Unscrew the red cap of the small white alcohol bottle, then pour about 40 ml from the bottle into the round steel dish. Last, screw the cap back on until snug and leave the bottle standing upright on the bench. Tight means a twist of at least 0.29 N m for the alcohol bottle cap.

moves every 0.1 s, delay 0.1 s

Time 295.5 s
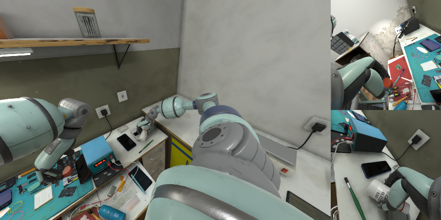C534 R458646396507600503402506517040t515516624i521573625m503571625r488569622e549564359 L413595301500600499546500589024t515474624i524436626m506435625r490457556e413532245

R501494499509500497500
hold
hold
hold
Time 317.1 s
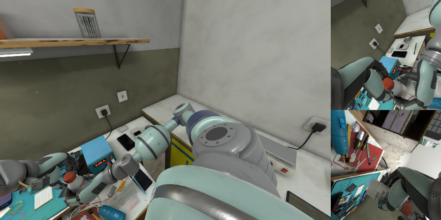C534 R413620300409527531473517405040t515516624i522573626m503571626r488569622e524577358 L412603301500600500518500402045t516484624i524424625m506423625r490459563e386532202

hold
hold
L502493499
L502486499
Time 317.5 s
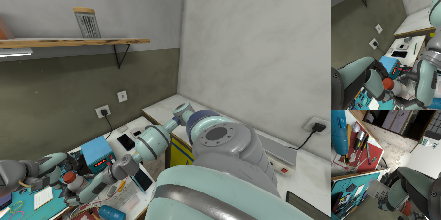C534 R413620300409527531473517405040t515516624i522573626m503571626r488569622e524577357 L412603301500600500518500402045t515483624i524424625m506423625r490460566e386532202

L502478499
R502499500 L502474499
R504499505500502500500 L502475499
R508500512500505500500 L502480498
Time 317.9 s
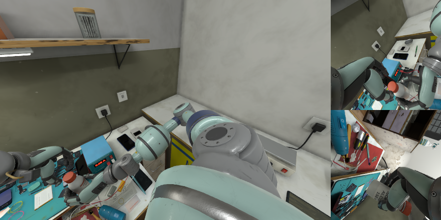C534 R413620300409527531473517405040t515516624i522573626m503571626r488569622e524577358 L412595301500600500519500402045t515483624i524424625m506423625r490460566e387527201

R514500524500509500500 L502486499
R520500534500513501500 L502491499
R523500541501516501500 L502495499
R525500545501517500500
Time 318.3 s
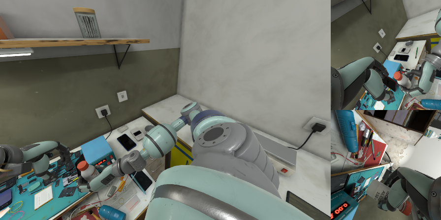C534 R419620310413526542461517409040t515516624i522573626m503571626r488569622e533576358 L412588301500600500518500402045t515483624i524424625m506423625r490460566e387524200

R525500548501518500500 L502500499
R524500548500518501500e518489501
R521501549500518501500
R519501551501518500500
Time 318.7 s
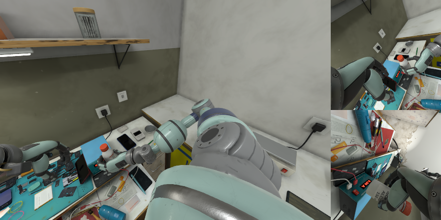C534 R430620334429526565437517424040t515516624i522573626m503571626r488569622e546571358 L412588301500600500518500402045t515483624i524424625m506423625r490460566e387523200

R516501551501518500500
R512501552501517500500
R508501553500517500500
R506501554500517500500
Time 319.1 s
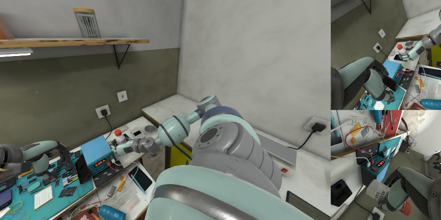C534 R436621358448526581420517443040t515516624i522573626m503571626r488569622e552567358 L412588301500600500518500402045t515483624i524424625m506423625r490460566e387523200

R502501554500517500500
R500501553501516500500t501532492i498481495m501488495
R497501553501516500500e476509503
R495502554500515500500e472510503
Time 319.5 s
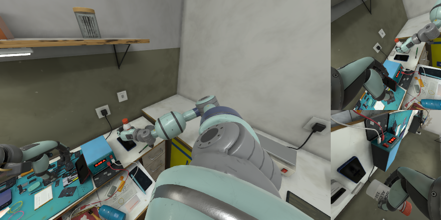C534 R437622379467526591409517462040t515516624i521573626m503571626r488569622e550567358 L412588301500600500518500402045t515483624i524424625m506423625r490460566e387523200

R492501553500515500500e469512502
R491503554500515500500e465514501
R491505554500515500500
R491508553500514500500
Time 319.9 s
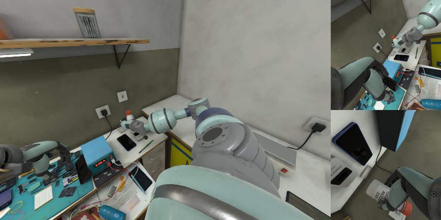C534 R434624406491526596402517486040t515516624i520573626m503571625r488568622e541570359 L412588301500600500518500402045t515483624i524424625m506423625r490460566e387523200

R491512552501513500500
R492517549501512500500
R494524541500510500500
R496528533500508500500
